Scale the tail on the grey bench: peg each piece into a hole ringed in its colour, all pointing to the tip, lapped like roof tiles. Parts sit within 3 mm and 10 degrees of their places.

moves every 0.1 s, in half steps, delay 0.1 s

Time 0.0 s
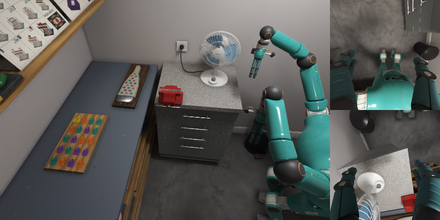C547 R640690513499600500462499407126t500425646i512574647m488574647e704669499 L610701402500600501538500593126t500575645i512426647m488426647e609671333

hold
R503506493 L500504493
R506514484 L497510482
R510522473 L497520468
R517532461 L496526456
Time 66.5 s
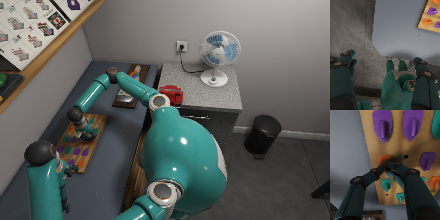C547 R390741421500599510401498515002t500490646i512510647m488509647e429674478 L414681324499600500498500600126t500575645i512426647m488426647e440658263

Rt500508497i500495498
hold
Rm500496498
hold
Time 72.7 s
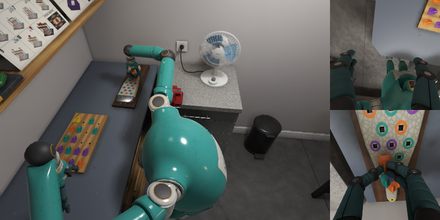C547 R443733554500599510402498519006t500488646i512512647m488510646e505665508 L414681324499600500498500600126t500575645i512426647m488426647e440658263

Rt500497500i500503500m500507501
R498498501t500499500i500502500m500508502
R497490500
R496482498500500500500m500508502
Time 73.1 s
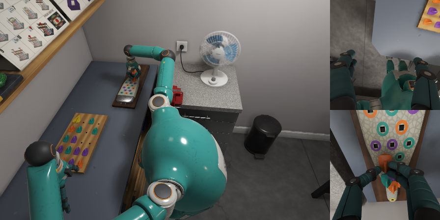C547 R443733554501599510402499519013t500483646i512516647m488512645e505665508 L414681324499600500498500600126t500575645i512426647m488426647e440658263

R487476485i500499500m500505501
R478474469m500499500
R466480445m500497500e497504502
R455488429m500497500
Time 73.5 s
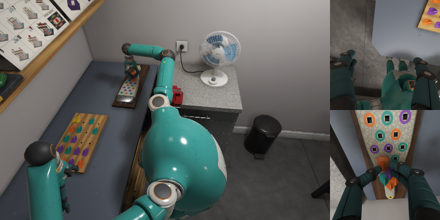C547 R440728551500599510402498519016t500483646i512515647m488519647e505665508 L414681324499600500498500600126t500575645i512426647m488426647e440658263

R447494418500498500500
R445498411
R444498410
R441500409
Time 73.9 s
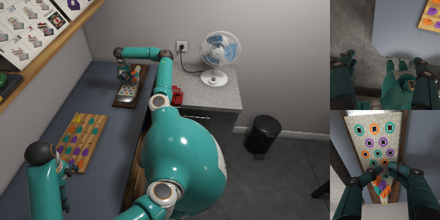C547 R428726531501599510402499518015t500483646i512515647m488516647e499665509 L414681324499600500498500600126t500575645i512426647m488426647e440658263

R442500411498498501500
R444500410m500499500
R443500408
R441500409500498500500
